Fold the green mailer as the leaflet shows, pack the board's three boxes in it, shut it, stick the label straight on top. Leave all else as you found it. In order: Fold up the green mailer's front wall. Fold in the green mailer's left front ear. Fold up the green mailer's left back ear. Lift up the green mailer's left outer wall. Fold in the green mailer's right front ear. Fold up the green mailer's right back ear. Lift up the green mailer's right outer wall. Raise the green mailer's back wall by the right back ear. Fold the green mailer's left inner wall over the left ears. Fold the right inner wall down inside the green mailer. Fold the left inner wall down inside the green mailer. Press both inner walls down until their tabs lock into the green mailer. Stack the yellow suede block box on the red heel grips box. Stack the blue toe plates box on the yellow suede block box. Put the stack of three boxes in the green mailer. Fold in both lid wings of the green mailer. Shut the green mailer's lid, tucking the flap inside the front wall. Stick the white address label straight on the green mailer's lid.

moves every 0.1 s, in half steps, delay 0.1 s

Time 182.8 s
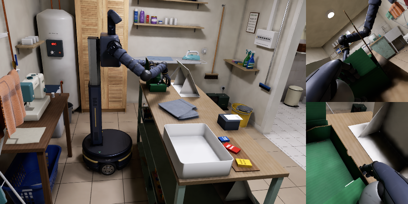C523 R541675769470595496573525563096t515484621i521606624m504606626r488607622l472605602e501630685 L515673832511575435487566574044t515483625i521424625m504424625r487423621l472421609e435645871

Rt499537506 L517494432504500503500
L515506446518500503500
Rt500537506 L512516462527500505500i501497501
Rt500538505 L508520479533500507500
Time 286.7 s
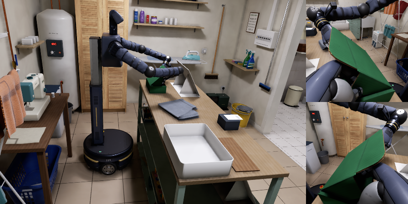C523 R538661756440580498485491598096t515488623i521605624m504606625r487606622l472603603e508624692 L528661809442579480479509597000t514461623i520449625m504448626r487453622l472451610e482610865

hold
hold
R500498498500502500500 Li500516493
R506496491496508497500
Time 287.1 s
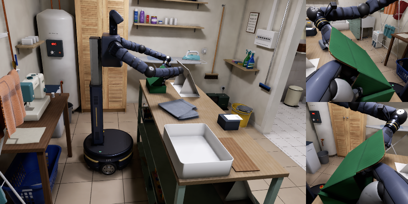C523 R538661756440580498485491598096t515487623i521604625m504607626r487607621l472604602e508624692 L528661809442579480479509597000t514461623i520449625m504448626r487453622l472451610e482610865

R512490486493514495500 Li501517492
R526478490489516494500 Li502519491
R538468500487518494500
R537468506487518494500 Li500516492
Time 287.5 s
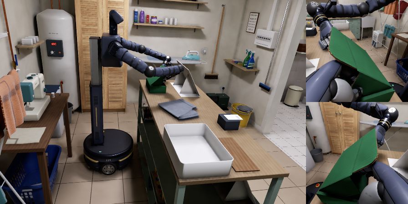C523 R542658754442582499495498600096t515487623i521604625m504607626r487607621l472604602e508623689 L529661809442579480479509597000t514461623i521449625m504448626r487453622l472451610e482610865

R532474503489518492500 Lt501477490i498513494
R523484484494514489500
R519494460496512487500e493488456 Li499515493
R513504435496512485500
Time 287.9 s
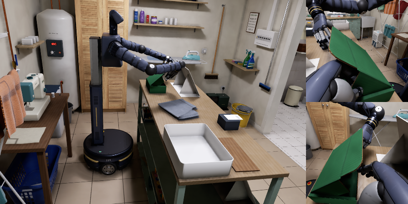C523 R549653753448585500507505600096t515487623i521604625m504607626r487607621l472604602e509618688 L528662809442579480479509597000t515461623i521448625m504448626r487453622l472451610e482610865

R507506420495514481500
R491508430499518480500
R475508445505524481500
R456512448512532476500
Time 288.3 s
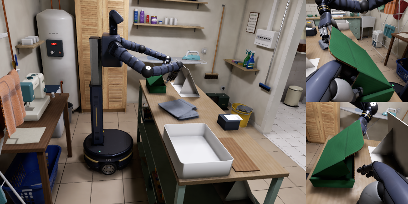C523 R549655738461592504520504598096t515487623i521604625m504607626r487607621l472604602e503618671 L528661809442579481479509597000t515461623i520449625m504448626r487453622l472451610e482610865

R440514444515540468500
R429516452516546462500
R424516469516548462500
R435510489515540468500
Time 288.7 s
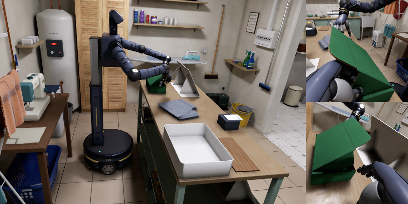C523 R537659728489597522548486586096t515487623i521604625m504607626r487607621l472604602e479619645 L528661809442579481479509597000t515461623i520449625m504448626r487453622l472451610e482610865

R451506502512530476500
R461508506509524481500 Lt501478491i500517493m501509495
R463510506509522483500e454492482
R462508508509522483500e447522491 Lt501479491i500518492
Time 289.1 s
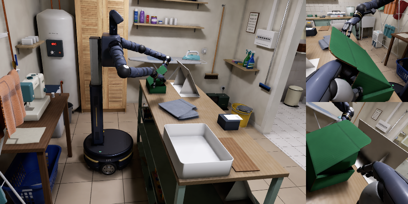C523 R527660728512595530562469572096t515487623i521604625m504607626r487607621l472604602e462610633 L528661809442579480479509597000t515460623i518448626m504448626r487453622l472451610e482610865

R462508512509522481500 Li502519491
R465510517509524481500 Li500517492
R465510517507524481500 Li498514493
R462512520508526479500e392606551
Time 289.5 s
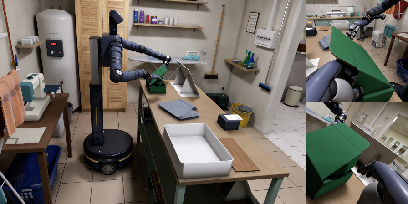C523 R520662731530589534568455558096t515487623i521604625m504607626r487607621l472604602e448619633 L529662809442579481479509597000t515461623i522449626m504449626r487453622l472451610e482610865

R456512535510532475500e370622586
R453512549511536471500e350622623 Li501519492
R459510554508534473500e355596640
R467508555508530477500e378564640
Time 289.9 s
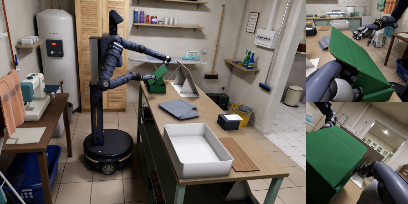C523 R512663739554579530570439537096t515487623i521604625m504607626r487607621l472604602e421644650 L528661809442579481479509597000t515461623i520448626m504449626r487453622l472451610e482610865

R473506554508526479500e392538640 Li499515493
R475504555506524479500e392516654
R481504578505522483500e421512659
R490500610502520488500e482524633
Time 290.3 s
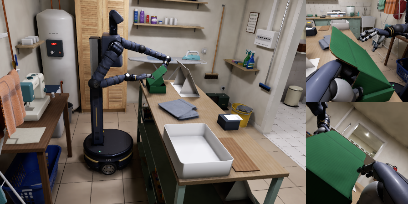C523 R506664750570568521565427520096t515487623i521604625m504607626r487607621l472604602e395653682 L528661809442579481479509597000t515461623i522448626m504449626r487453622l472451610e482609865

R506490623501518494500e542538592
R515486616500514498500e574544567
R523496583e578538545
R529506545500502502500e567530521
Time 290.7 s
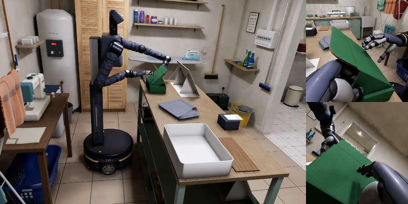C523 R508663775575565514564424511096t515487623i521604625m504607626r487607621l472604602e400660705 L528662809442579481479509597000t516461623i522448626m504449626r487453622l472451610e482609865

R523508518e544518505
R512504504500500502500e518506501
hold
hold
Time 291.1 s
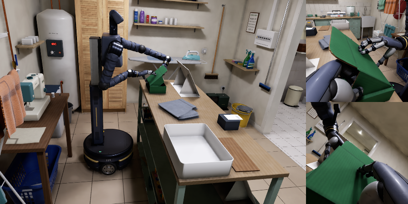C523 R512664779574566513565425511096t515487623i521604625m504607625r487607621l472604602e409664708 L528662809442579481479509597000t515461623i522448626m504449626r487453622l472451610e481610865

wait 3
R500502498
hold
hold
Rm499499499 Lt500481492i498513494
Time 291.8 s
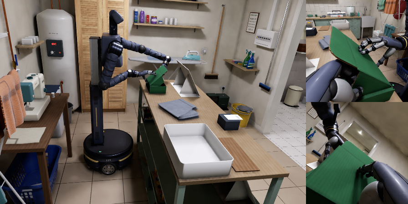C523 R512664779574566513565425511096t515487623i521604625m504607625r487607621l472604602e409664708 L528662809442579481479509597000t515461623i522448626m504449626r487453622l472451610e482610865

Lt500491497i499506498m500504498
Rm500499500 Lt500501500i500499500m500499500
Lt500502500i500498500m500498500r500498500l500498500
Lt500503500i500497500m500497500r500496500l500496500
R502500500 Lt500503500i500497500m500496500r500495500l500495500
Lt500508500i500490500m500490500r500488500l500489500
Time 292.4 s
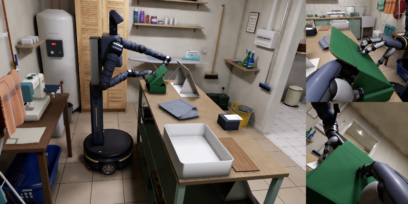C523 R512664779574566513565425511096t515487623i521604625m504606625r487607621l472604602e409664708 L528662809442579481479509597003t516464624i522445626m504446626r487450622l472449609e482610865

Lt500506501i500492500r500491500l500486500
Lt500503501r500492500l500490500
Rm500500501 Lr500494500l500495500
Lr500496500
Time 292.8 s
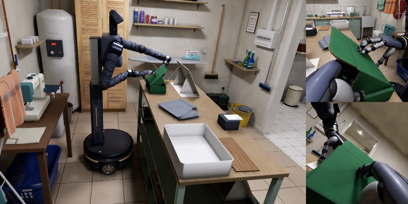C523 R512664779574566513565425511096t515487623i521604625m504606625r487607621l472604602e410664708 L528662809442579481479509597018t515470624i522437626m504437626r487439622l472435609e482610865

L504498501504496501500
L510492502508492499500
L522480504511486498500
L536470506513482496500
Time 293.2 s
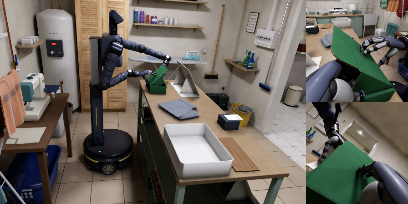C523 R512664779574566513565425511096t515487623i521604625m504607626r487607621l472604602e410664708 L530660809443580481476505597018t516469625i522437626m504436626r487436622l472435609e482609866

L539468508514482498500
L535472508514482498500
L521482518511484494500
Rm500499499 L509492534510488489500
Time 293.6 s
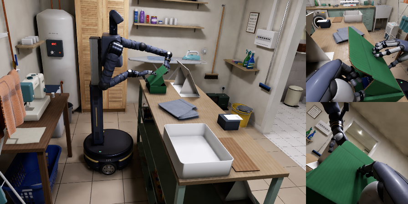C523 R512664779574566513565425511096t515487623i521604625m504607626r487607621l472604602e410664708 L538654811448583482463496593018t516469625i522437626m504436626r487436622l472435609e483603866

L495500558510488487500e466480547
L483506576510486486500e447480562
L484506562508490487500
L492502527503496494500
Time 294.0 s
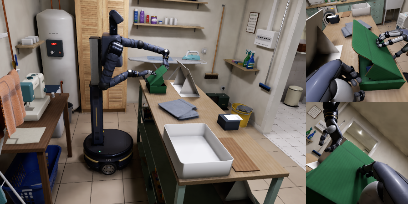C523 R512664779574566513565425511096t515487623i521604625m504606625r487607621l472604602e410664708 L536655824458589484453493588018t516469625i522437626m504436626r487436622l472435609e476599876

hold
Rm501500501
hold
hold
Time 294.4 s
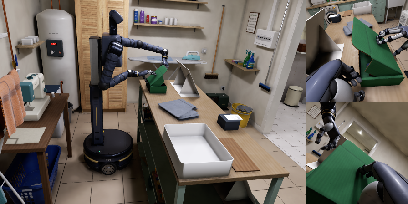C523 R512664779574566513565425511096t515487623i521604625m505607625r487607621l472604602e410664708 L536655825459590484453493588018t516469625i522437626m504436626r487436622l472435609e473599879

hold
Rm500499500 L500500502
hold
Rm499499500
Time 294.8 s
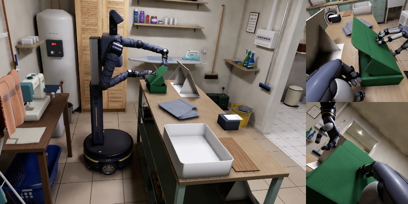C523 R512664779574566513565425511096t515487623i521604625m505607625r487607621l472604602e410664708 L536655825459590484453493588018t516469625i522437626m504436626r487436622l472435609e473599878

hold
hold
L502484502505492495500t499494500i499507500m500506500r500506500l500506500
L503462505510480489500
L505436509517468485500t500494499i500508499m500506499r500506500l500506500
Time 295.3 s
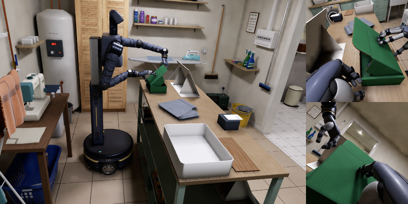C523 R512664779574566513565425511096t515487623i521604625m504607625r487607621l472604602e410664708 L537653826462591485449493585012t515467625i521440626m504439626r487439622l472438610e472598880

L505420509521458481500t500494499i500508499m500506499r500506500l500506500
L505418497522452479500t500495500m500506500r500506500l500506500e458434536
L501424482520448479500m500505500r500505500l500505500
L495436467518444479500t500496500m500504500
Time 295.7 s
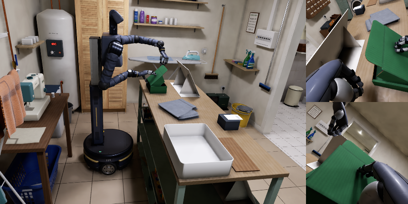C523 R512664779574566513565425511096t515487623i521604625m504606625r487607621l472604602e410664708 L538637827479597490423490563000t515460624i521448626m504447625r487447622l472445610e463587887

L491446454514442478500t501496498i500504499m500502499
L492454438509444479500t501487495i499508497m500503498
L497464422509444481500t502485494i499509496m501503498
L504480403507446483500t501495499i500504499m500501500
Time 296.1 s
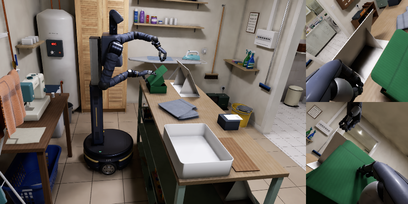C523 R512664779574566513565425511096t515487623i521604625m504606625r487607621l472604602e410664708 L537626816498600495403500526000t514457624i521449626m504450624r487449622l472447610e461576888

L512496389505452485500t501498499i500503499m500500501e595474412
L515506387504458487500i500503499e599478393
L513508395502464488500e587488389
Rm501499500 L509508418501474492500t501496499e564498407
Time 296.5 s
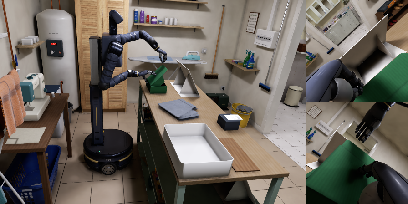C523 R512664779574566513565425511096t515487623i521604625m504606625r487607621l472604602e410664708 L540625793510599501401510493000t514460624i521451625m504450625r487449622l472447610e480571870

L505508446501482496500e539498433
L502504476e518500466
Rm500499501 L501500494t501496499i500499500
hold
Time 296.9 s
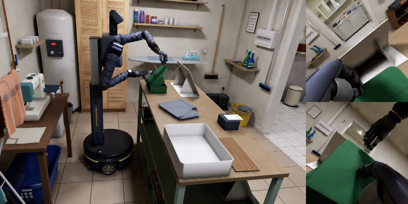C523 R512664779574566513565425511096t515487623i521604625m505606625r487607621l472604602e410664708 L541626783513599503403513482000t514460624i521451625m504450625r487449622l472447610e490570855

L500500502500500500500
hold
Rm500499500
hold
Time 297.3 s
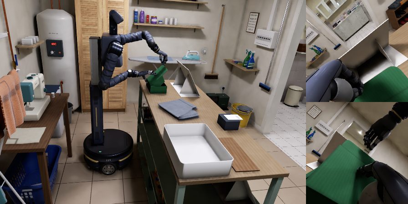C523 R512664779574566513565425511096t515487623i521604625m504606626r487607621l472604602e410664708 L541626783513599503403513482000t514460624i521451625m504450625r487449622l472447610e490570855

Lt501497499
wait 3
Lt500496498
hold
Lm500501499
L508512501t501496499
Rm499499500 L517528505
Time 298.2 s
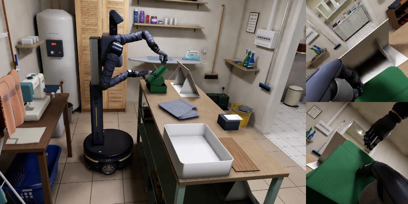C523 R512664779574566513565425511096t515487623i521604625m504606625r487607621l472604602e410664708 L541626783513599503403513482000t513460624i521451625m504451625r487449622l472447610e490570855

L523534506499498504500
L524528504499500508500
Rm500499500 L526528504495500517500
L532534505493500531500i501498500
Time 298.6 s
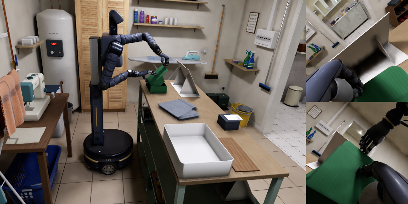C523 R512664779574566513565425511096t515487623i521604625m503606625r487607621l472604602e410664708 L546632784509600502402509481000t514460624i521452625m504451624r487449622l472447610e491574855

Rm501501500 L534540506493500541500
L530546505491500545500i501500500r500504500l500504500
Rm500501500 L522550504490500547500e515530470
L513550504492500547500e516530462
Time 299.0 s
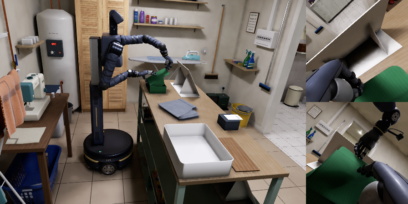C523 R512664779574566513565425511096t515487623i521604625m504606625r487607621l472604602e410664708 L551641785478597495404477481000t514460624i522451625m504451625r487451622l472449610e493580852

L504552503482496548500
Rt500504501 L497556504466488545500i499501499
Rt500507503 L491556507466484537500
Rt500511504 L485554506473486526500t500497499i499503499
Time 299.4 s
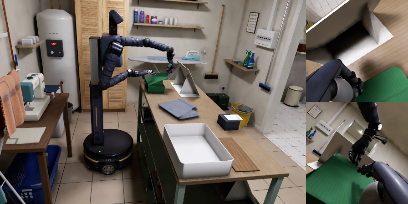C523 R511664779573567513566426511096t515479619i521604625m504606625r487607621l472604602e409664708 L552650785449583477418445484000t514459624i522448626m504451624r487453622l472451610e496589846

Rt501514505 L480548501485492518500
Rt502517507 L474542496i499506498
Rt502520507 L479522494504502501500t500494498i498508497m500501500
Rt502520507 L492500497511506492500t500497500i498507498m500499501
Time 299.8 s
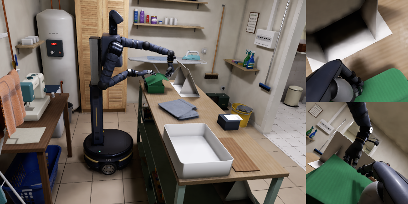C523 R511664779572568513567426511096t514480620i521604625m504606625r487607621l472604602e408664709 L550658785443575466425436485000t514458623i523447626m504452624r488455621l472451610e495597847

Rt502520506 L509478497521512483500
R508500499t502518505 L517466495528516476500i499506498
Rt502516504 L515452494530514466500t500497499e507442493
L507438497527510458500
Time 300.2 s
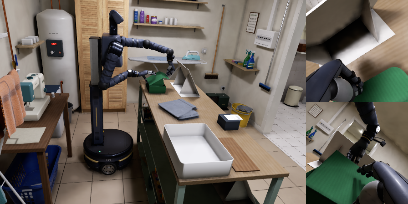C523 R511664779573567513566426511096t516491624i521604625m504606625r487607621l472604602e409664708 L553653786452586483415450483000t514458624i522448626m504450625r487453622l472451610e496592845

Rt500509502 L508444501520506451500
Rt499504501 L519464507514502450500
Rt499497499 L529486507509500459500t500497499i499503499r500496500l501496500
Rt499492498 L534504506505500470500
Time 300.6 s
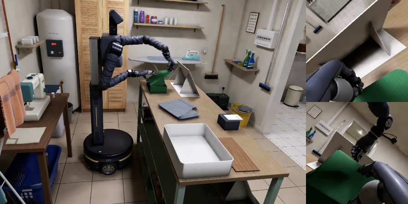C523 R511664779574566513565425511091t516500626i521604625m504606625r487607621l472604602e409665708 L558644787485599497403485481000t514458624i522449626m504450625r487453622l472451610e494581849

Rt499490498 L526510502503500482500
Rt499492498
Rt500495499
Rt500497499
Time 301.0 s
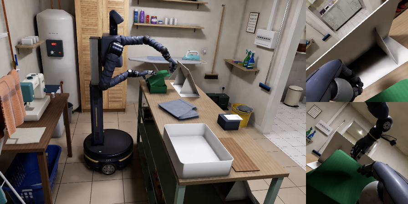C523 R512664779574566513565425511096t515490624i521604625m504606625r487607621l472604602e409665708 L562645787495600499402495481000t514458624i521449626m504450625r487449622l473447610e494582849

hold
hold
L494506499500502498500
L481516495501504494500
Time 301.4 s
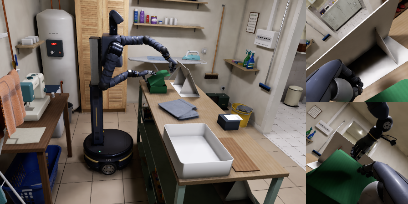C523 R512664779574566513565425511096t515488623i521604625m504606625r487607621l472604602e409665708 L562645787496600499402496481000t514458624i521449626m504450625r487449622l473447610e494582849

L473522493500502498500e497500508
L475520494498500510500
L483526495496500522500
L490540496494500534500t500498499
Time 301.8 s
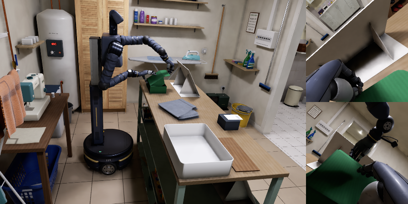C523 R512664779574566513565425511096t515488623i521604625m504606625r487607621l472604602e409665708 L557649786493600499402493482000t514457624i521448626m504450625r487449622l473447610e494582850

L492546499494500536500t500493497i500506497m500503499
L486548498495500530500t501493497
L480546497496500524500t502484492i499512495m501506497
L474544496497500520500t503478488i498516493m501508496
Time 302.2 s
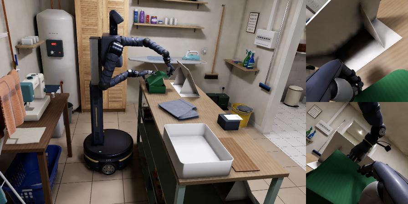C523 R512664779574566513565425511096t515486622i521604625m504606625r487607621l472604602e409664708 L554658786470595495406469483000t514455622i522448626m504450625r487449622l473447610e495588847

Rt500502501 L468542495497500516500
Rt500503501 L463538494498500514500t501489494i499511495m500505497
L461530494498500512500t500498499i500506498m500503499
Rt500504501 L461522494498500510500t499505501i500501500m500501500e497508506
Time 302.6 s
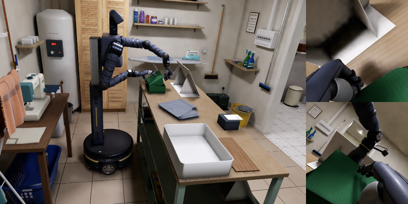C523 R512664779574566513565425511096t515486622i521604625m504606625r487607621l472604602e409664708 L547666784459591493411458483000t513452621i523449625m503450625r487449622l473447610e495594846

L470516495499500508500t499505501e497502506
Rt500505502 L484508497t500499499i499504499m501502499
Lt501488494i499510496m501505497
Lt502480489i498514493m501507496
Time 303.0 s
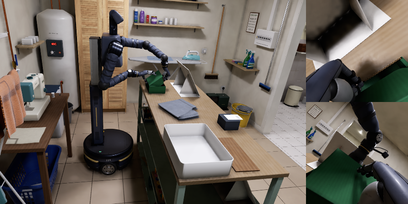C523 R511664779574566513565425511096t515486622i521604625m504606625r487607621l472604602e409664708 L542669784455589492413454484000t513455621i522449626m503450625r487449622l473447610e495595846

L500500500t501484492i498511495m501505497
Rt501505502 Lt500494497i498504498m500503498
Lt499504501i499497501m500501500
Rt501506502 Lt499506502i500497501m500501500
